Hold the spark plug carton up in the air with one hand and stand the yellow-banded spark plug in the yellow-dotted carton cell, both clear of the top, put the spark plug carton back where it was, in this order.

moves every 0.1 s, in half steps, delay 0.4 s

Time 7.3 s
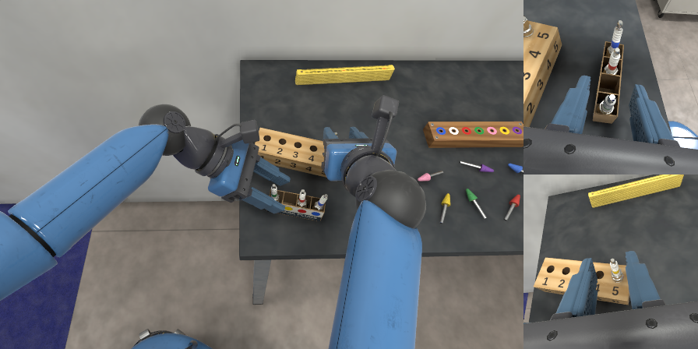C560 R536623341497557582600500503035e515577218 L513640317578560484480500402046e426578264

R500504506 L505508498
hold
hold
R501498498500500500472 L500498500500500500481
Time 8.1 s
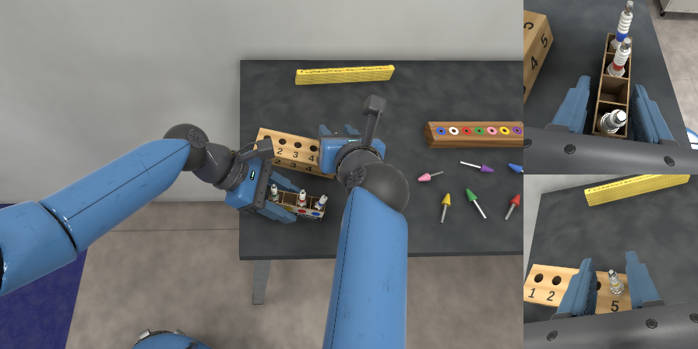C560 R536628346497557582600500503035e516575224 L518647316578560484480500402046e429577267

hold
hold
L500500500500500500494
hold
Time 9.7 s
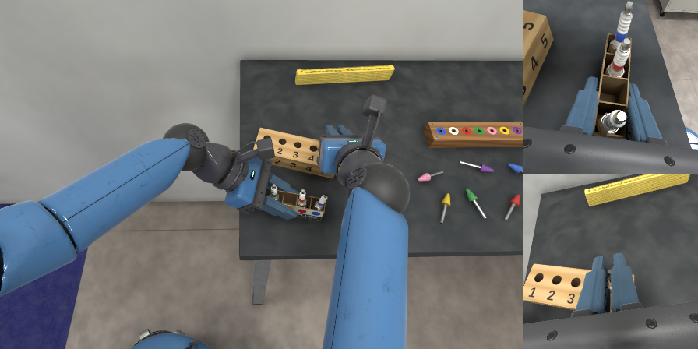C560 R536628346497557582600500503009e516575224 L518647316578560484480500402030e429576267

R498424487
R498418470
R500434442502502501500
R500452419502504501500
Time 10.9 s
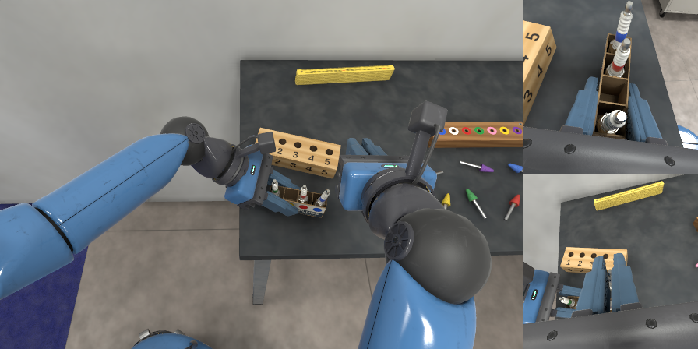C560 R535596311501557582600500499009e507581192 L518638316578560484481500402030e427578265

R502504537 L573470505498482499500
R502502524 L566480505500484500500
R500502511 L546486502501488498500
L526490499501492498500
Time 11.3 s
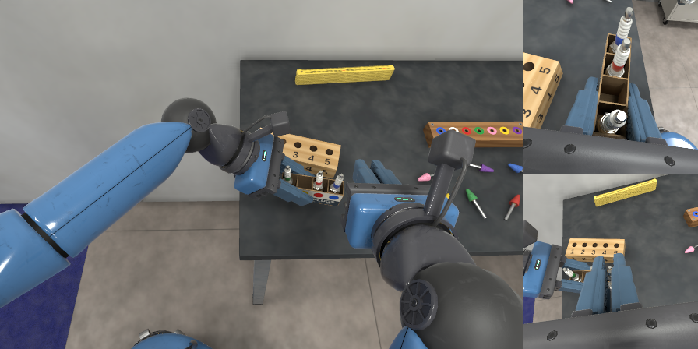C560 R535593308502557582600500498009e506581188 L527628316579560490488500401030e428578263

L510494497
hold
hold
hold
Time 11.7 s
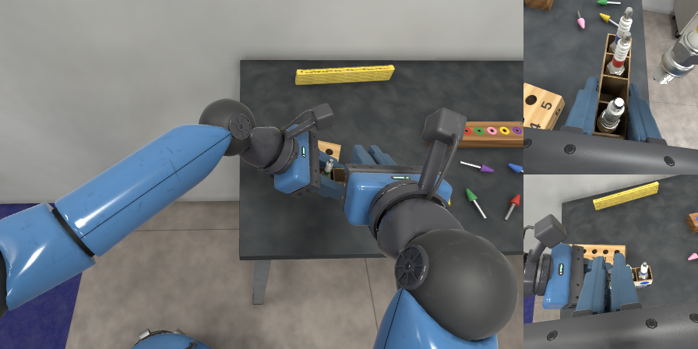C560 R535594312502557582600500498009e507581191 L538625317580560498497500400030e433577264

hold
L500498500
R501498503501502503500
R502500513501502504500
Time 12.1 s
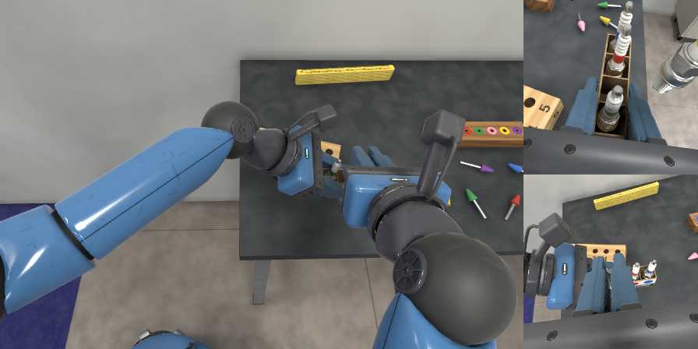C560 R535594311502557582600500498009e507581191 L538625317580560498498500400030e433577264

R503506527499500508500
R506514541500500511500
R508522537500500511500
R504532518
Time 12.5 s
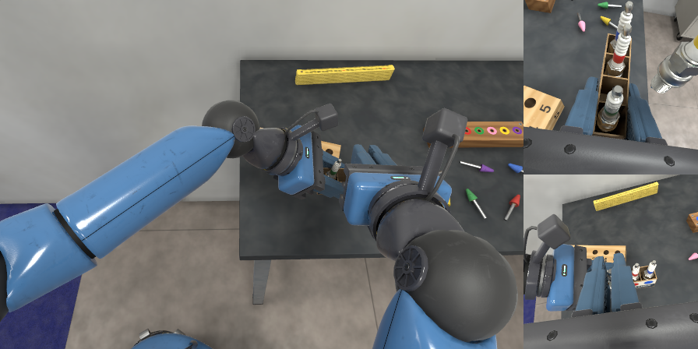C560 R535594313501557582600502497009e507581192 L538624316580560498498500400030e433577264

R501534503
R499532497
R499528497
R499524497
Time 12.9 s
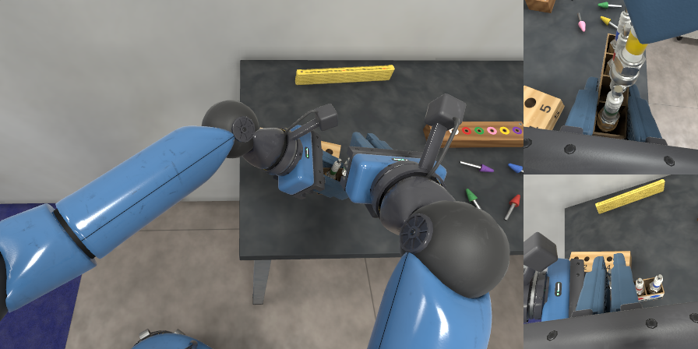C560 R537599320497557582600508497009e509581198 L538625317580560498498500400030e433577264

R498520499
R500518500
R500514500
R500508500
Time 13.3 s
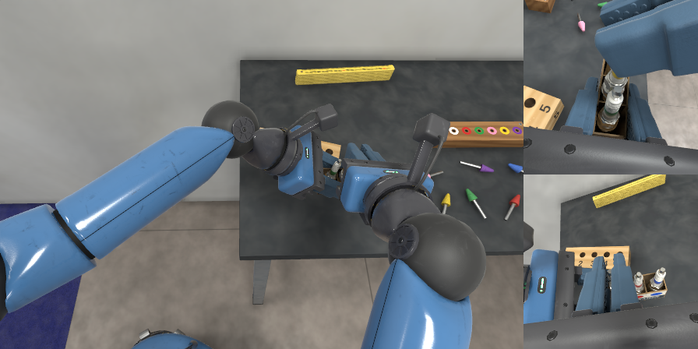C560 R537606319497557582600508497009e509581197 L538624316580560498498500400030e433577264

R499504497
hold
hold
hold
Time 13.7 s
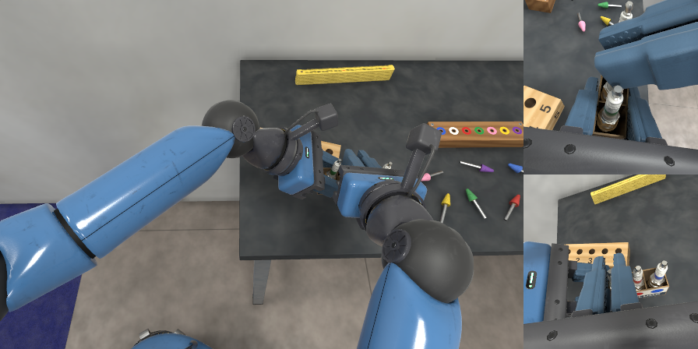C560 R537609320498557582600508497009e509581197 L538625317580560498498500400030e433577264

R500500500500500500506
hold
R500498500
hold
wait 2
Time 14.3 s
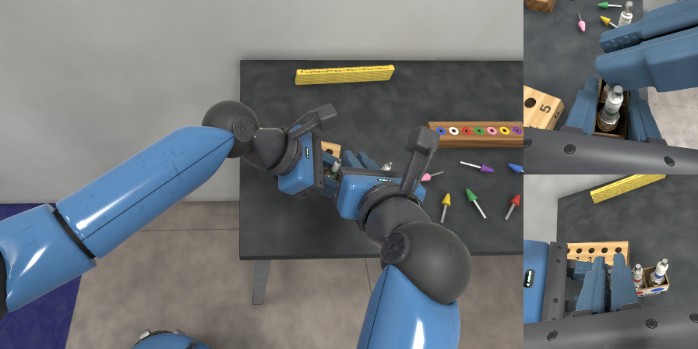C560 R537610319498557582600508497010e509581197 L538625317580560498498500400030e433577264

hold
R499492496
R500482487
R501468475
R500458464500500500540 L498498499
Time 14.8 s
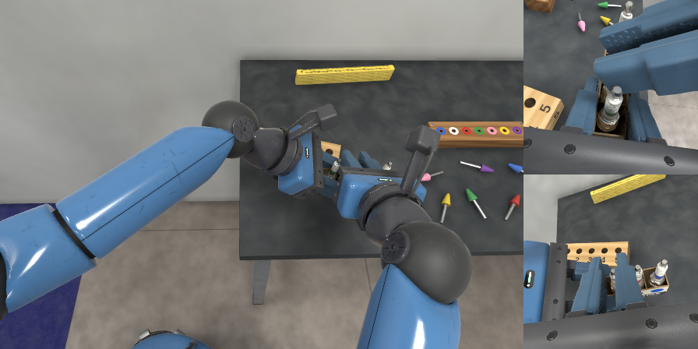C560 R537609319498557582600508497015e509581197 L538625317580560498498500400030e433577264

R502454443500500500540 L488500498500502500500
R501458426500500500540 L475504497500506500500
R502468424500500500540 L455510496500512500500
R502476430500500500540 L437514496500516500500
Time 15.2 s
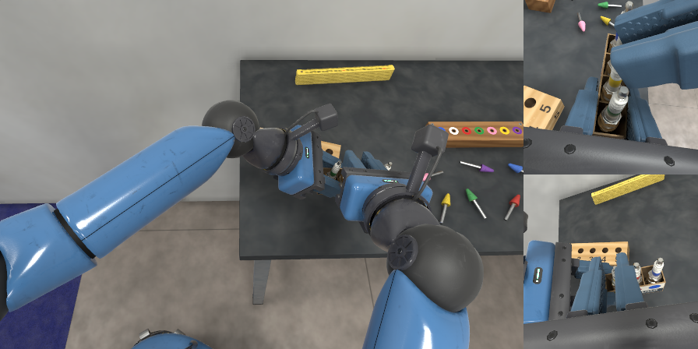C560 R537603314498557582600508497015e507581193 L538625317580560498498500400030e433577264

R501484451500500500540 L430522498500516500500
R500492472500500500529 L437530498500516500500
R500496487 L456544499500512500500
L477552500500506500500
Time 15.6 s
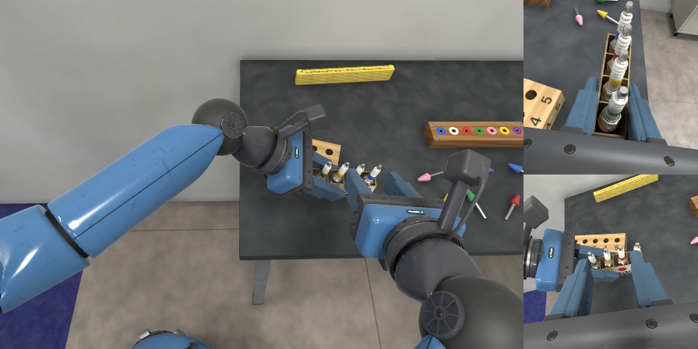C560 R537596300498557582600508497058e501580182 L530626316580560493491500400030e429578263

L491554501
L496552499
L498540499
R498500499 L498526499
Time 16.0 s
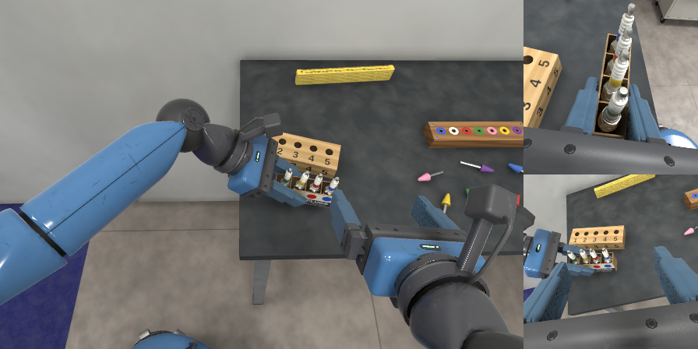C560 R537594294498557582600508497094e499579179 L518636316579560485481500402030e427578263

L498516499
L500510500
hold
L500500500
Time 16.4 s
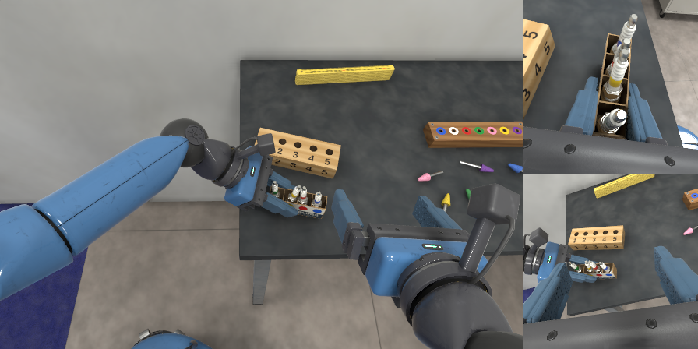C560 R537594294498557582600508497094e499579179 L518645316579560485481500402030e429577266

hold
hold
L500500500500502500514
hold
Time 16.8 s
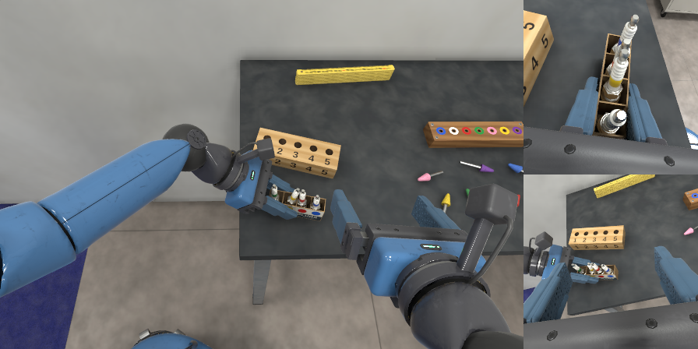C560 R537594294498557582600508497094e499579179 L518647316579560485481500402030e429577267

hold
L500500500
hold
hold
L496496499500500500511
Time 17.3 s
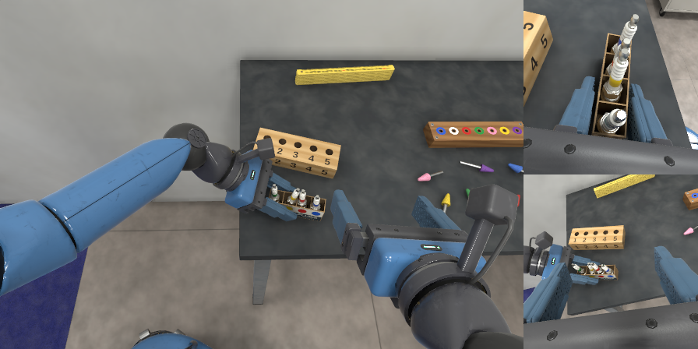C560 R537594294498557582600508497094e499579179 L518647316578560484480500402044e430576268

L489486500
L477474504
L466460505
L461446507500500500539
L461434507
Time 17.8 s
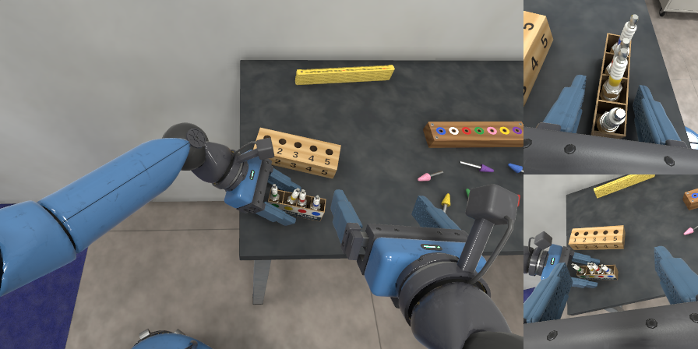C560 R537594294498557582600508497094e499579179 L516645316578560484480500402055e429577267

L466432507
L471436504
L478448503
L486466503
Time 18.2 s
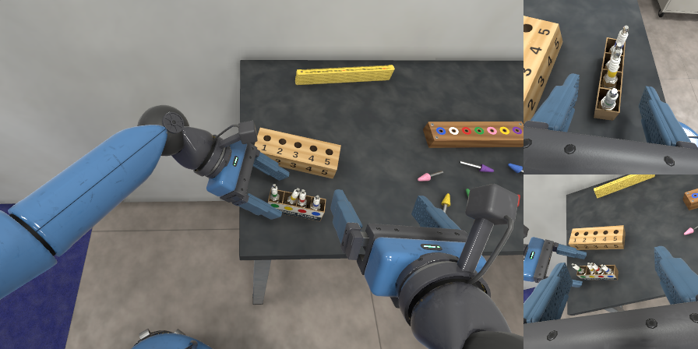C560 R537594294497557582600508497094e499579179 L509634318578560484480500402084e423579261

L493482502
hold
hold
L500500500
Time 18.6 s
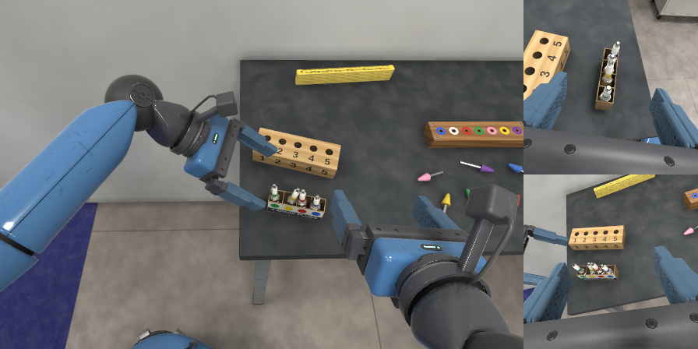C560 R537594294498557582600508497094e499579179 L504623319578560484480500402094e420580258

hold
hold
hold
hold
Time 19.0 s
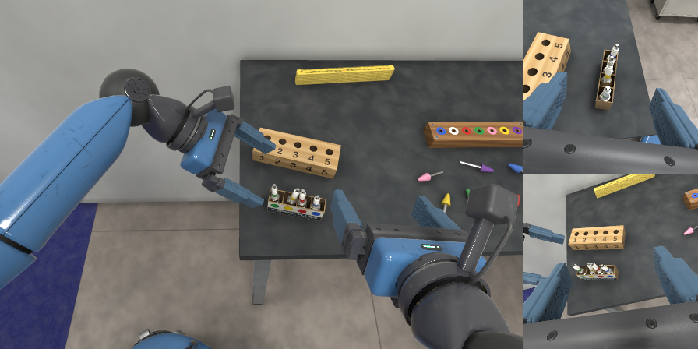C560 R537594294498557582600508497094e499579179 L503622319578560484480500402094e420580258

hold
hold
hold
hold
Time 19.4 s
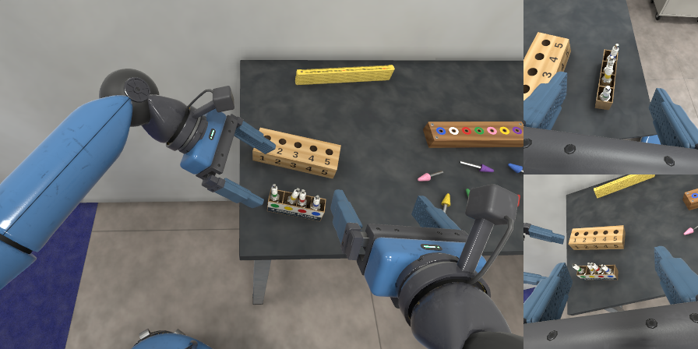C560 R537594294498557582600508497094e499579179 L503622319578560484480500402094e420580258

hold
hold
hold
hold
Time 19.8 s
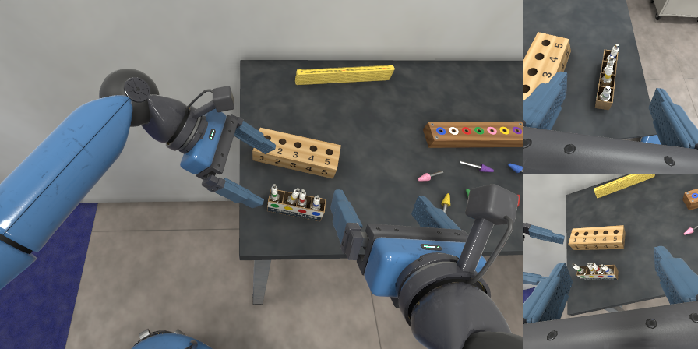C560 R537594294498557582600508497094e499579179 L503622319578560484480500402094e420580258

done
